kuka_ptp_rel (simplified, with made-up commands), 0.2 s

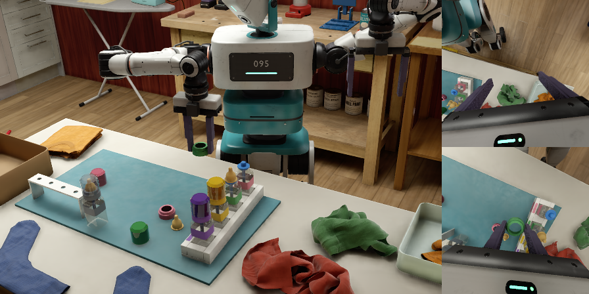R joints 105 42 -88 110 -74 98 -100, 405 -166 202, -1 0 -100, 19 98 -1, 50. L joints 6 120 28 118 -47 101 -141, 288 333 331, 0 0 -100, 0 100 0, 128. Torso joints 328. Base. Camera 1699 81 916, -87 -13 -48, -12 99 -5

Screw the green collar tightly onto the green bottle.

R: PTP_REL {A1 -1.08, A2 -8.70, A3 0.28, A4 -8.48, A5 -1.52, A6 0.07, A7 -6.68}
R: GRIP(45.6)
